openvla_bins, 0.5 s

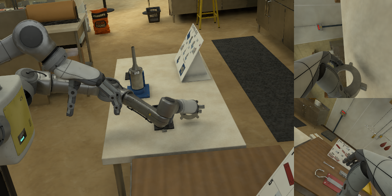R -138 27 878, 9 89 45, 100 -9 -3, 104, tips 9 -10 133, 25 112 135, 7 113 135, -11 113 131. L 212 59 1713, 7 6 100, -100 6 7, 90, tips 10 3 135, 27 -103 136, 6 -104 135, -11 -44 63. Base. Camera 1794, -10 -89 -45

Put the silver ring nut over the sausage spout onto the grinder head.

128 128 128 128 128 128 255 128 128 128 128 128 128 128 128 128 128 128 128 126 111 129 62 125 109 185 127 128 128 127 128 128 128 128 128 128 127 127 128 128 128
